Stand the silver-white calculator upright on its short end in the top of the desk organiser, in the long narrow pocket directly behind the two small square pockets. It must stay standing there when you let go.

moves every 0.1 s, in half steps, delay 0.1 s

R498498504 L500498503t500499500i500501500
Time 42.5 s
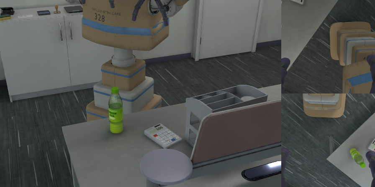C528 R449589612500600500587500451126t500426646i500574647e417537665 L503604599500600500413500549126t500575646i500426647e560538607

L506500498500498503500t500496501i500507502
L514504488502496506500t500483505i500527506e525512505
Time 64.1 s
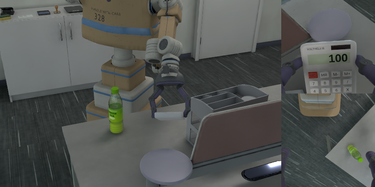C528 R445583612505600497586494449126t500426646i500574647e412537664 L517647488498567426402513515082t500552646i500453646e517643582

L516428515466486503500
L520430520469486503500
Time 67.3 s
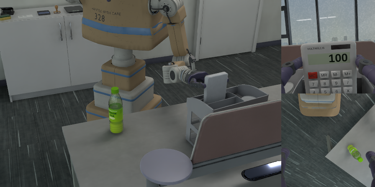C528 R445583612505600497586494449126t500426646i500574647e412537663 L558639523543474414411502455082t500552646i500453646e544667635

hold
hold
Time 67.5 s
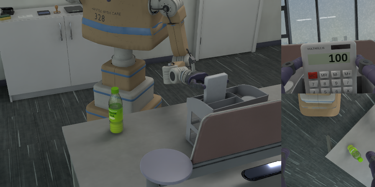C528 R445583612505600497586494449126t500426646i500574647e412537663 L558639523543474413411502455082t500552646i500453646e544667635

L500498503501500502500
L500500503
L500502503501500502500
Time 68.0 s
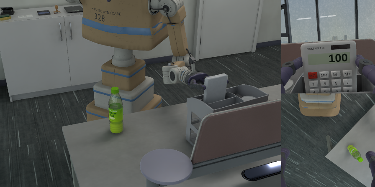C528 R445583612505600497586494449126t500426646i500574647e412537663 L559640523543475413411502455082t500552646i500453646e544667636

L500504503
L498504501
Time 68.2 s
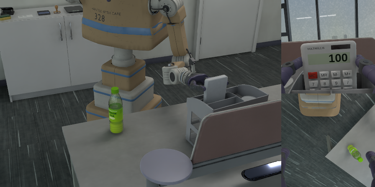C528 R445583612505600497586494449126t500426646i500574647e412537663 L559641523543475413411502455082t500552646i500453646e544667636

L498506501
L500494503
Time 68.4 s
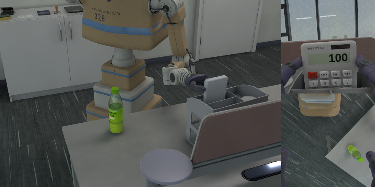C528 R445583612505600497586494449126t500426646i500574647e412537663 L558642523543475413411502455082t500552646i500453646e544667636

hold
hold
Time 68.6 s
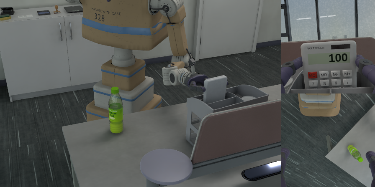C528 R445583612505600497586494449126t500426646i500574647e412537663 L558641523543475413411502455082t500552646i500453646e544667636

hold
hold
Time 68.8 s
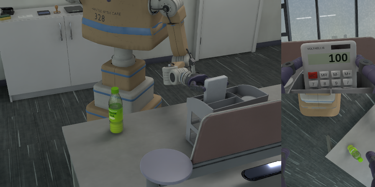C528 R445583612505600497586494449126t500426646i500574647e412537663 L559641523543475413411502455082t500552646i500453646e544667636

hold
Lt500483499i500525497
Lt500498500i500502500
Lt500502500i500498500
Lt500503500i500496500
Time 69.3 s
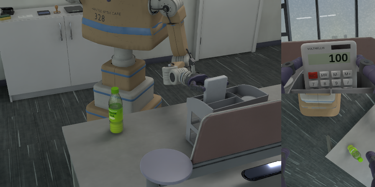C528 R445583612505600497586494449126t500426646i500574647e412537663 L559641523543475413411502455086t500553646i500451646e544667636

Lt500508500i500492500
Lt500510500i500489500
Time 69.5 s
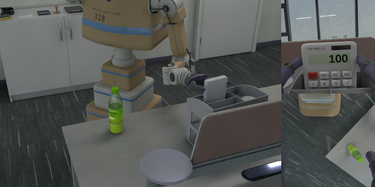C528 R445583612505600497586494449126t500426646i500574647e412537663 L559641523543475413411502455089t500555646i500449646e544667636

L498498501t500506500i500492500
Lt500501500
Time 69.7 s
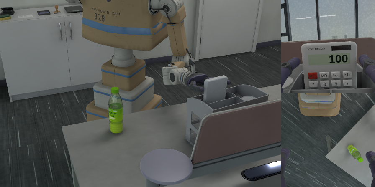C528 R445583612505600497586494449126t500426646i500574647e412537663 L559641523543475413411502455105t500563646i500441647e544667636

Lt500498500
hold
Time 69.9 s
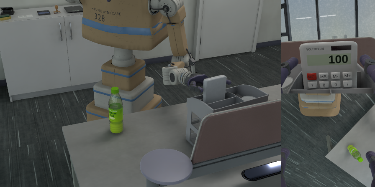C528 R445583612505600497586494449126t500426646i500574647e412537663 L558641523543475413411502455105t500562646i500440647e544667636

L498496507t500508500i500491500
L493494516t500512500i500486500
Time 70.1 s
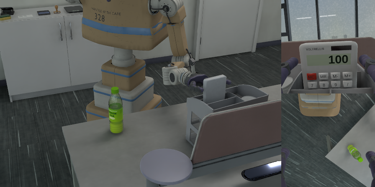C528 R445583612505600497586494449126t500426646i500574647e412537663 L558641523543475413411502455105t500561646i500440647e544667636

L486490530
L478486545t500506500i500494500
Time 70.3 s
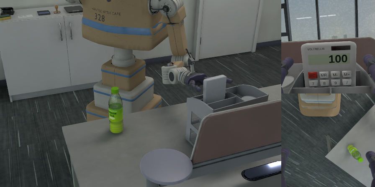C528 R445583612505600497586494449126t500426646i500574647e412537663 L557641525543476413411502455125t500571646i500429647e543667637

L471484559
L468482567
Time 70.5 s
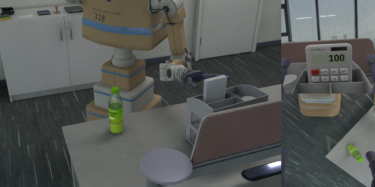C528 R445583612505600497586494449126t500426646i500574647e412537663 L555640530543476413411502455126t500574646i500426647e542667641

L468484564
L475486553
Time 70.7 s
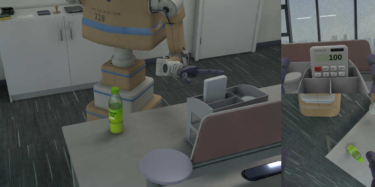C528 R445583612505600497586494449126t500426646i500574647e412537663 L550638539543476413411502455126t500575646i500426647e539667650

L484488537
L492492518
